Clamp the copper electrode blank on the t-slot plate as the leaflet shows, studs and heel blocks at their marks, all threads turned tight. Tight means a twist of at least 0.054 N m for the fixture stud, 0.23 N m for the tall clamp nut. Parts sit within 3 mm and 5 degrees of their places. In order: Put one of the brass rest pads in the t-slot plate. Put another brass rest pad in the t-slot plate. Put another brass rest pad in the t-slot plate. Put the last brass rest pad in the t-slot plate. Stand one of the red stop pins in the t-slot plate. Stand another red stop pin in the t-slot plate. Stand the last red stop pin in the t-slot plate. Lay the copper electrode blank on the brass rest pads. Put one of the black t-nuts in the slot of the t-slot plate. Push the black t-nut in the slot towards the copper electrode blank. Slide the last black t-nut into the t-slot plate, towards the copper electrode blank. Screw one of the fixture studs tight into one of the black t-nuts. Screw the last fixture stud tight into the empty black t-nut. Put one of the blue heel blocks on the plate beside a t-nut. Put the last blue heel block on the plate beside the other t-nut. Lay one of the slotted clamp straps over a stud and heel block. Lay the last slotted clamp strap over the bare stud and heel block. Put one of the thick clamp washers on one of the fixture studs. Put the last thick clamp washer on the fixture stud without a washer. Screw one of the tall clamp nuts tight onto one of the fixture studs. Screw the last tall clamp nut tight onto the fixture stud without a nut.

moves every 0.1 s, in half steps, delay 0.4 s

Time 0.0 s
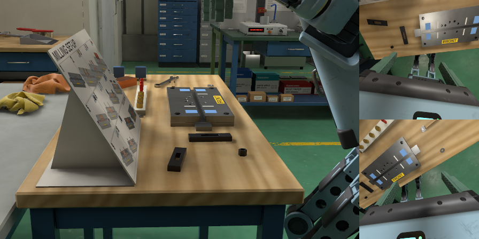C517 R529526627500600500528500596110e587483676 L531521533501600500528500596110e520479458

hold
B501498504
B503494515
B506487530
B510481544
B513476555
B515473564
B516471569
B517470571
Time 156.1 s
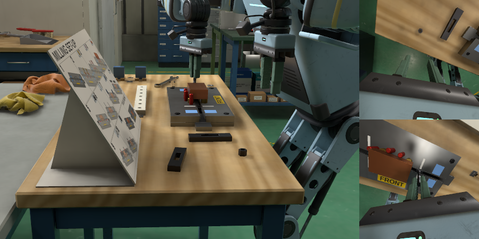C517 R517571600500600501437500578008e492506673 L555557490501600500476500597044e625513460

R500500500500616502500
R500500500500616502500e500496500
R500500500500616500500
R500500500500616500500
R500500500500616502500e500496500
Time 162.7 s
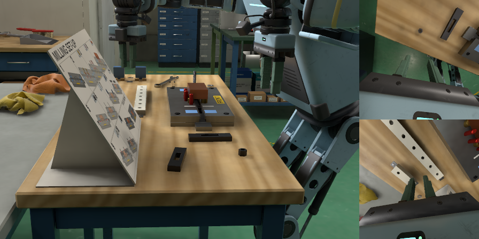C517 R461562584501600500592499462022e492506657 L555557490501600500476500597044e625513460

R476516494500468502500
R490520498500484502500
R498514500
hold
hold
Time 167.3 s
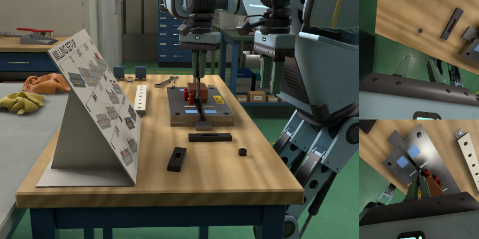C517 R519563561500600500407500536008e496509635 L555557490501600500476500597044e625513460

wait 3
R500502502
R500504502
R500506502
R500508502
R500510502
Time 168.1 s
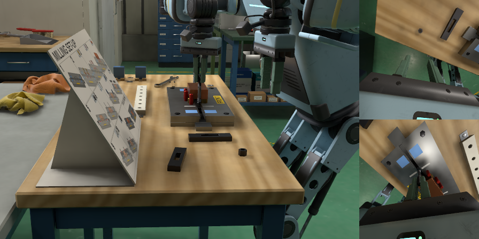C517 R519567561500600500405500531008e496511635 L555557490501600500476500597044e625513460

R500510500
R500508500
R500506500
R500506500
hold
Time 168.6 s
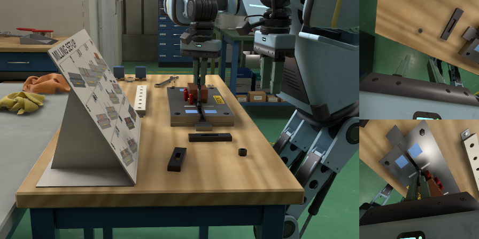C517 R519569561500600500405500532008e496512635 L555557490501600500476500597044e625513460

hold
R500502500500528500500
R500502500498560500500
R500502500498586500500
R500502498500604500500e502496496
R500502498500612500500
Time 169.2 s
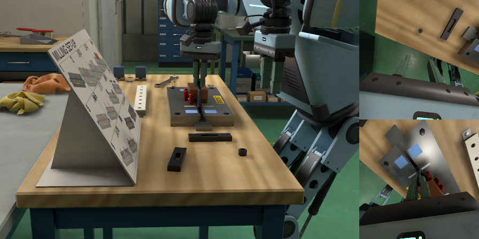C517 R519570561500600500405500532008e496513635 L555557490501600500476500597044e625513460

R500502500500614500500
R500502500500614500500
R500502500500616500500
R500502500500614500500
R500502500500614500500
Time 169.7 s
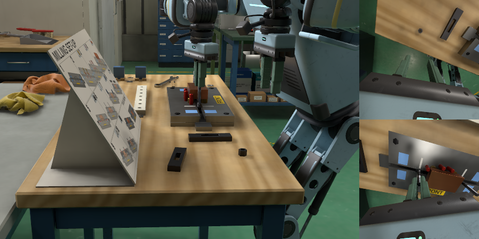C517 R520570561500600500458500591008e496513635 L555557490501600500476500597044e625513460

R500502500500614500500
R500502502500616500500
R500502502500614500500
R500502500500614500500e500496500
R500502500500614500500
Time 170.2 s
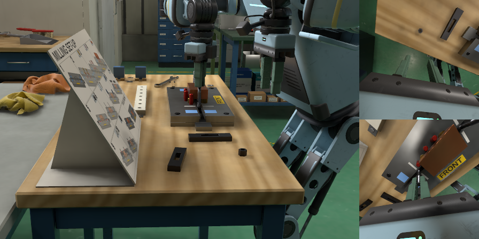C517 R520570561500600500560500580008e496513635 L555557490501600500476500597044e625513460

R500502500500614500500
R500502500500614500500
R500502500500610500500
R500502500500584500500
R500502500500552500500
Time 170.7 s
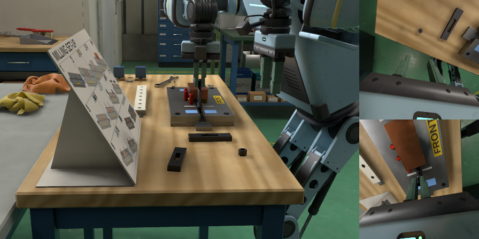C517 R519570561500600499599500485008e496513636 L555557490501600500476500597044e625513460

R500502500500540500500
R500502500500538500500
R500502500500538500500
R500502500500542500500
R500502500500568500500
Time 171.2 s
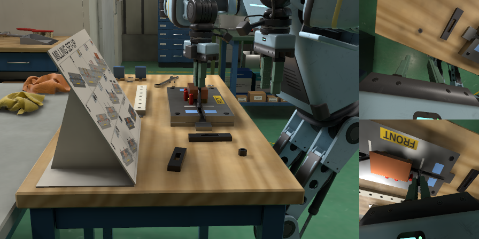C517 R519570561500600500554499416008e496514636 L555557490501600500476500597044e625513460

R500502500500598500500
R500502500500610500500e500496500
R500502500500610500500
R500502500500596500500
R500502500500574500500
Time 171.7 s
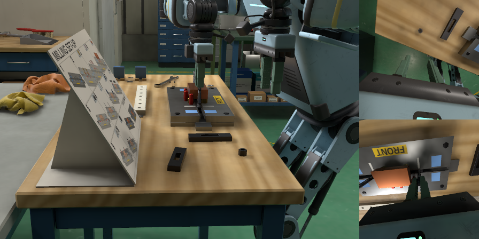C517 R519570561500600500511500401008e496514636 L555557490501600500476500597044e625513460

R500502500500540500500
R500502500500514500500
hold
hold
R500502500500498500510
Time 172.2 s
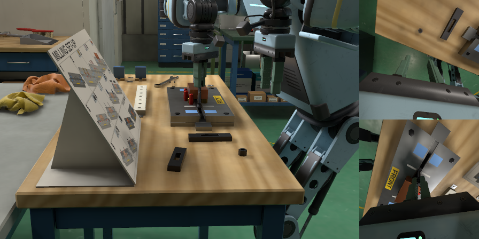C517 R519570561500600500432500427008e496514636 L555557490501600500476500597044e625513460

R500502500500498500509
hold
hold
R500500500500494500500
R500500500500470500500
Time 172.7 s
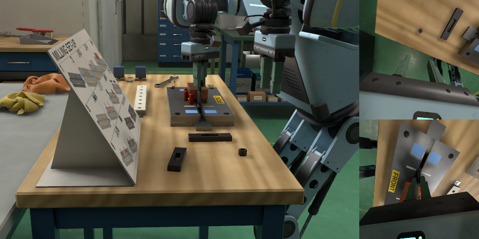C517 R519570561500600500423500436015e496514636 L555557490501600500476500597044e625513460

R500500500500442500500
R500500500500414500500
R500500500500396500500
R500500500500388500500
R500500500500386500500
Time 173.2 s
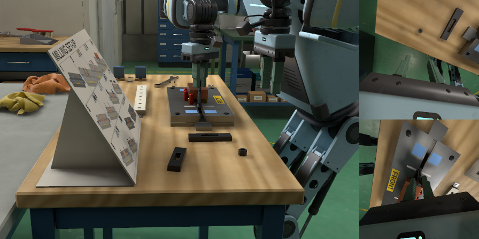C517 R519571561500600500427500432017e496514636 L555557490501600500476500597044e625513460

R500500498500384500500
R500500498500384500500
R500500500500384500500
R500500502500384500500
R500500500500386500500
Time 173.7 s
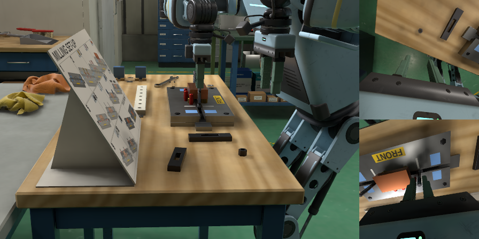C517 R519571561501600500518500402017e496514636 L555557490501600500476500597044e625513460

R500500500500386500500
R500500500500384500500
R500500500500384500500
R500500500500386500500
R500500500500384500500
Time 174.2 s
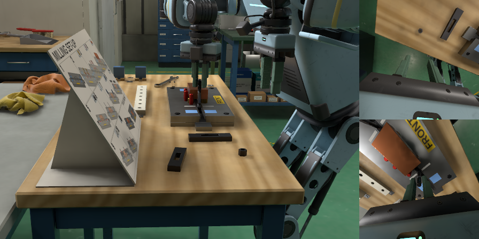C517 R519571561500600500596500470017e496514635 L555557490501600500476500597044e625513460

R500500500500384500500
R500500500500386500500
R500500500500386498500
R500500500500384498500e500492500
R500500500500384500500
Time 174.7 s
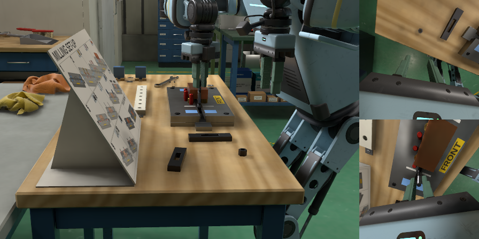C517 R520570561500600500570500571017e496514635 L555557490501600500476500597044e625513460

R500500500500384502500
R500502500500386500500
R500500500502388500500
R500500500502404500500
R500500500500426500500
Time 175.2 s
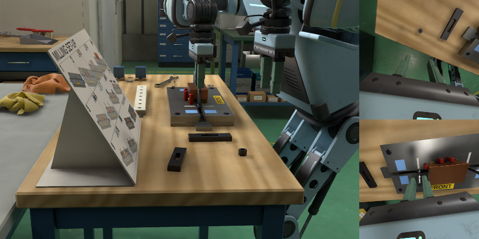C517 R519570561500600499470501595017e496513636 L555557490501600500476500597044e625513460

R500500500500458500500
hold
hold
hold
R500500500500500500490
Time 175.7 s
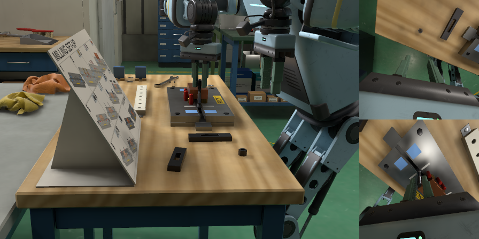C517 R520571561500600500405500532017e496513635 L555557490501600500476500597044e625513460

hold
hold
R500500500500500500497
R500500500500516500500
R500500500500544500500
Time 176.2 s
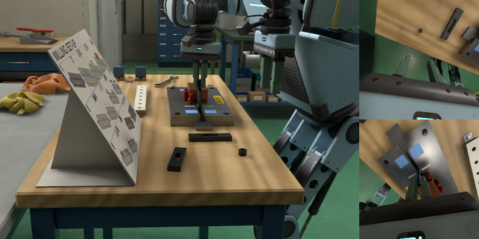C517 R520570561500600500404500526009e496513635 L555557490501600500476500597044e625513460

R500500500500574500500
R500500500500598500500
R500500502500610500500
R500500502500614500500
R500500500500614500500
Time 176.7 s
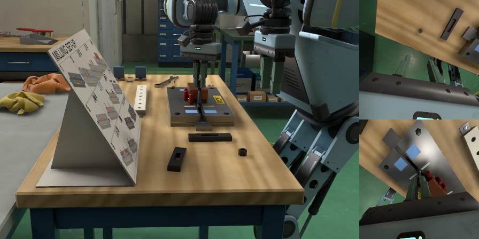C517 R520570561500600500412500547008e496513635 L555557490501600500476500597044e625513460

R500500500500616500500
R500500500500616500500e500496500
R500500500500616500500
R500500500500598500500
R500500500500566500500
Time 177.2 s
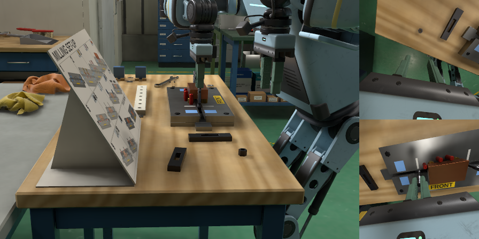C517 R519571561500600500496500600008e496514635 L555557490501600500476500597044e625513460

R500500500500546500500
R500500500500540500500
R500500500500538500500
R500500500500538500500
R500500500500554502500
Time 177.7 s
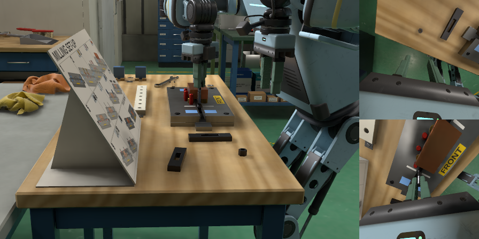C517 R519571561501600500570500571008e496513636 L555557490501600500476500597044e625513460

R500500500500586502500
R500500500500608500500
R500500500498614500500
R500500500500614500500
R500500498500616500500e500496498
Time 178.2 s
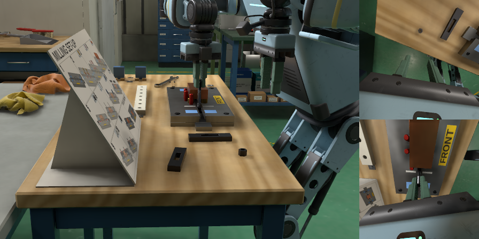C517 R519571561500600500593500536008e496513635 L555557490501600500476500597044e625513460

R500500498500616500500
R500500500500616502500
R500500500500616500500
R500500500500614500500
R500500500500616500500
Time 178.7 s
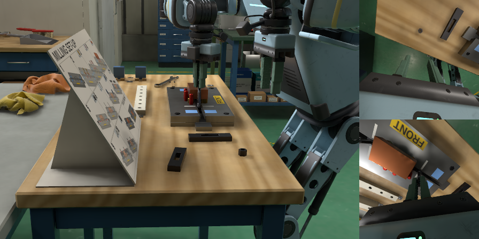C517 R519571561501600500578499437008e496514636 L555557490501600500476500597044e625513460

R500500500500616500500
R500500500500604500500
R500500500500586500500
R500500500500558500500
R500500500500526500500
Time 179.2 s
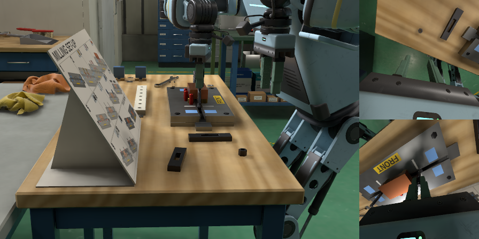C517 R519571561500600500469500405008e496514636 L555557490501600500476500597044e625513460

hold
hold
R500500500500500500509
hold
hold
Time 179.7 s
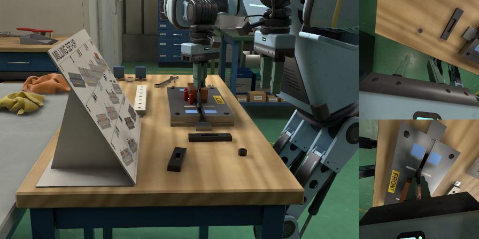C517 R519571561500600500424500436008e496515636 L555557490501600500476500597044e625513460

hold
R500500500500492500500
R500500500500456500500
R500500500500416500500
R500500500500394500500
R500500500500386500500
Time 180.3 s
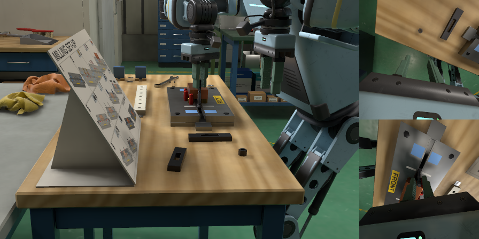C517 R519571561500600500423500436017e496515636 L555557490501600500476500597044e625513460

R500500500500382500500e500490500
R500500500500382500500
R500500500500382500500
R500502500500382500500
R500500500500382500500
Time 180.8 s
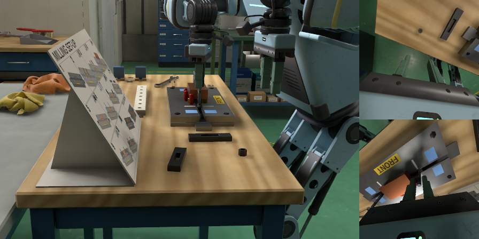C517 R519571561500600500477500403017e496515636 L555557490501600500476500597044e625513460

R500500500500382500500
R500500500500382500500
R500500500500382500500
R500500500500382500500
R500500500500382500500
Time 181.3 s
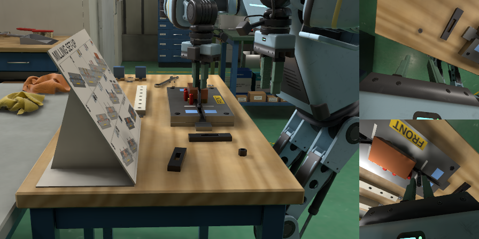C517 R520571561500600500584500446017e496514635 L555557490501600500476500597044e625513460

R500500500500382500500
R500500500500382500500
R500500500500382500500
R498500500500384500500
R498500500500382500500
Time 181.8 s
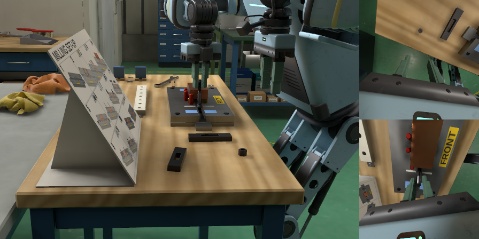C517 R520571561500600500591500542017e496514635 L555557490501600500476500597044e625513460

R500500500502382500500
R502500500502382500500
R500500500500384500500
R500500500500388500500
R500500500500400500500
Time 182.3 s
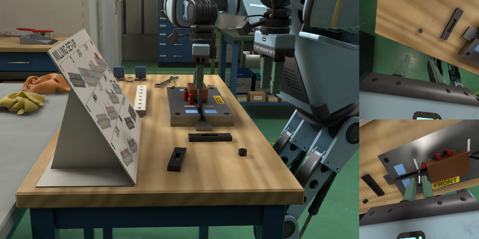C517 R519571561500600499503501600017e496514636 L555557490501600500476500597044e625513460

R500500500502438500500
R500500500502478500500
hold
hold
R500500500500500500489
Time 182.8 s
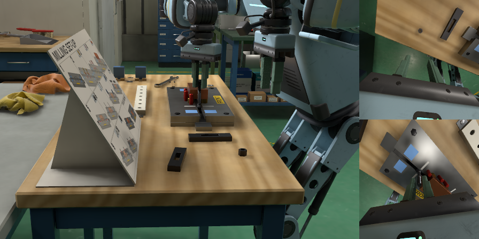C517 R520571561500600499410500543017e496514636 L555557490501600500476500597044e625513460

hold
hold
hold
R500500500498508500497
R500500500498544500500
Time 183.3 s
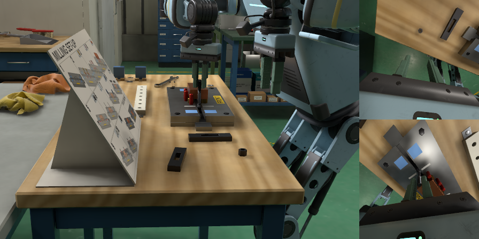C517 R520571561500600500406500533009e496513635 L555557490501600500476500597044e625513460

R500500500500584500500e500494500
R500500500500606500500
R500500500500616500500
R500500500500618500500
R500500500500618500500
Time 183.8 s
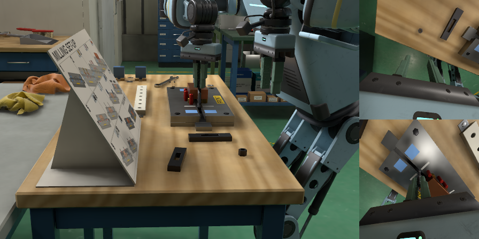C517 R520571561500600499416500554008e496514636 L555557490501600500476500597044e625513460

R500500500500618500500
R500500500500618500500
R500500500500618500500
R500500500500618500500
R500500500500618500500
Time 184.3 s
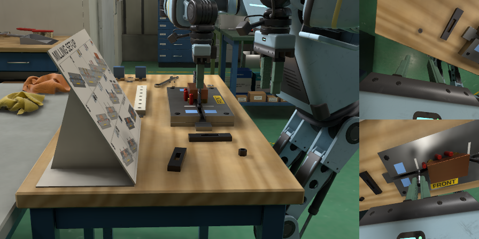C517 R520571561500600500508500600008e496513635 L555557490501600500476500597044e625513460

R500500500500618500500e500494500
R500500500500618500500
R500500500500618502500
R500500500500618502500
R500500500500612500500
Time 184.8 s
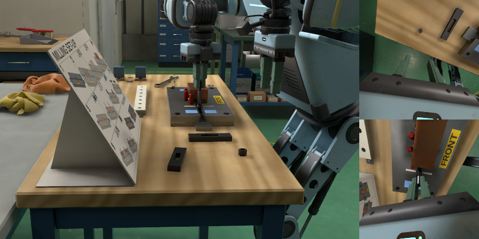C517 R519571561500600500588500547008e496514635 L555557490501600500476500597044e625513460

R500500500500586500500
R500500500500556500500
R500500500500540500500
R500500500500538500500
R500500500500538500500
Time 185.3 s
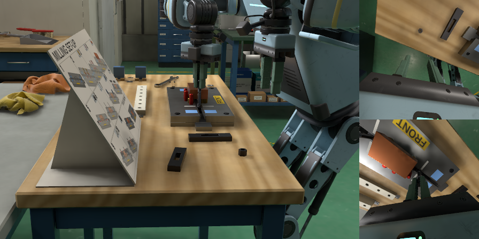C517 R519571561500600500577500436008e496514635 L555557490501600500476500597044e625513460

R500500500500542500500
R500500500500568500500
R500500500500598500500
R500500500500614500500
R500500500500618500500
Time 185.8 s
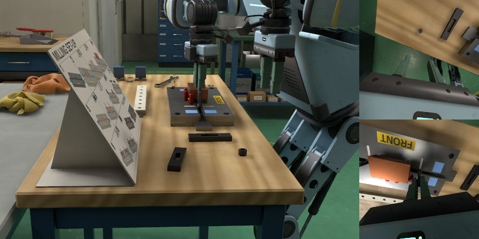C517 R519571561500600500550500413008e496514635 L555557490501600500476500597044e625513460

R500500498500612500500
R500500498500602500500
R500500500500566500500
hold
R500500500500504500500
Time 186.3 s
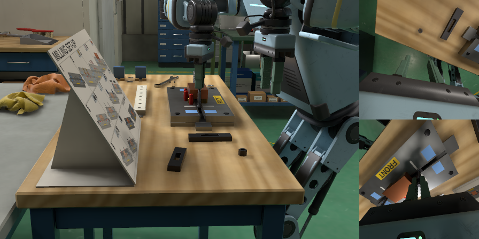C517 R519571561500600500454500411008e496515635 L555557490501600500476500597044e625513460

hold
hold
R500500500500498500509
hold
hold
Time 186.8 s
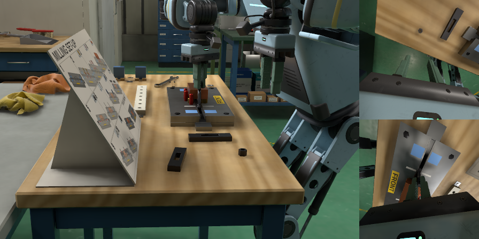C517 R519571561500600500423500436008e496515635 L555557490501600500476500597044e625513460

hold
R500500500500496500500
R500500500500466500500
R500500500500430500500e500490500
R500500500500404500500
R500500500500390500500
